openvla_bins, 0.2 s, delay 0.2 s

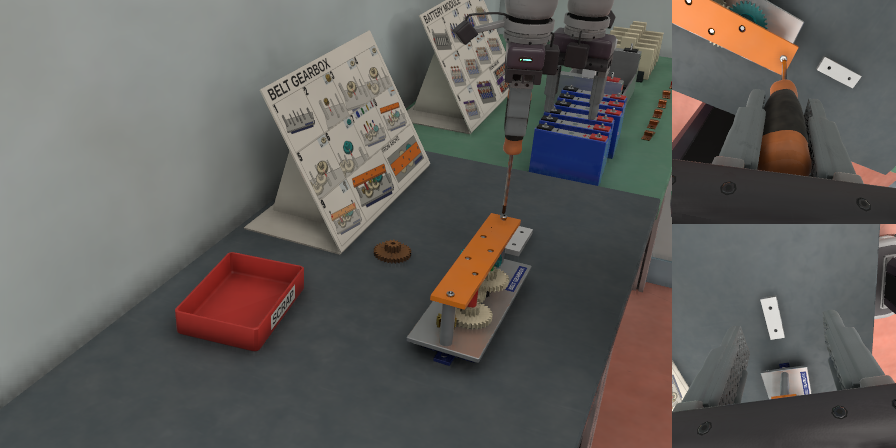R 393 -196 1358, -3 88 48, 89 24 -38, 62. L 262 -149 1188, -2 88 47, 18 -46 87, 32. Base. Camera 1541, 2 -88 -47

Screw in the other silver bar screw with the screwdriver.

128 128 128 128 128 128 168 128 128 128 130 51 87 59 128 128 128
